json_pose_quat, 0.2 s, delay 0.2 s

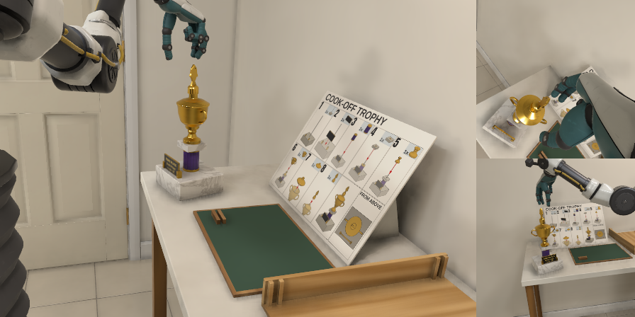R 649 -303 356, 1 -1 -100, 67 -74 1, 60, tips 14 9 125, 24 85 125, 6 84 125, -10 40 66, -22 39 59. Base. Camera -458 -440 498, 94 -1 -34, 1 -100 6
{"arm": {"position": [0.649, -0.303, 0.356], "rotation": [0.004, 0.934, 0.358, 0.002], "gripper": 0.060, "thumb": [0.014, 0.009, 0.125], "index": [0.024, 0.085, 0.125], "middle": [0.006, 0.084, 0.125], "ring": [-0.010, 0.040, 0.066], "little": [-0.022, 0.039, 0.059]}, "base": [0.000, 0.000, 0.000]}

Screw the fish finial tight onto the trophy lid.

{"arm": {"position": [0.586, -0.248, 0.367], "rotation": [0.000, 0.900, 0.436, -0.001], "gripper": 0.061, "thumb": [0.015, 0.009, 0.125], "little": [-0.021, 0.039, 0.059]}}
